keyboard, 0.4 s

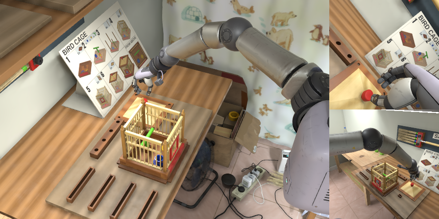R -74 898 1093, 0 100 0, -92 0 40, 22, tips 13 22 105, 20 57 105, 6 57 105, -8 34 55. Base. Camera 1019, 0 67 74, 100 0 0

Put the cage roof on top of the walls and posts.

> f12 w1
